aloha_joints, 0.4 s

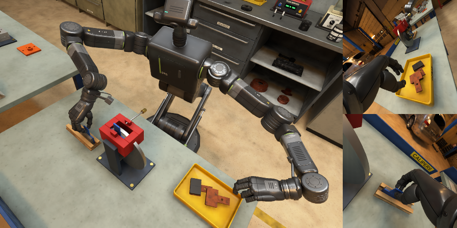R joints 119 44 -107 111 -118 72 -97, 566 -171 100, 1 0 -100, 99 -15 1, 10, tips 15 34 124, 23 59 125, 6 59 126, -10 40 66, -21 39 60. L joints 80 74 -53 54 135 -95 -83, 495 507 141, 14 -34 -93, -35 86 -37, 21, tips 15 -29 124, 24 -65 125, 6 -65 125, -10 -40 66, -21 -39 60. Torso joints 148. Base. Camera 882 351 828, -62 -25 -74, -48 87 10
[1.392, 1.293, -0.922, 0.949, 2.359, -1.654, -1.447, 0.21, 0.015, -0.029, 0.124, 0.024, -0.065, 0.125, 0.006, -0.065, 0.125, -0.010, -0.040, 0.066, -0.021, -0.039, 0.060, 2.085, 0.761, -1.871, 1.942, -2.061, 1.265, -1.695, 0.10, 0.015, 0.034, 0.124, 0.023, 0.059, 0.125, 0.006, 0.059, 0.126, -0.010, 0.040, 0.066, -0.021, 0.039, 0.060, 0.148, 0.000, 0.000, 0.000]

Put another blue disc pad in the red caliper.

[1.393, 1.293, -0.922, 0.949, 2.359, -1.654, -1.447, 0.21, 0.015, -0.029, 0.124, 0.024, -0.065, 0.125, 0.006, -0.065, 0.125, -0.010, -0.040, 0.066, -0.021, -0.039, 0.059, 2.085, 0.760, -1.871, 1.941, -2.061, 1.266, -1.694, 0.00, 0.015, 0.037, 0.124, 0.023, 0.051, 0.126, 0.006, 0.051, 0.126, -0.010, 0.040, 0.066, -0.021, 0.039, 0.059, 0.148, 0.000, 0.000, 0.000]
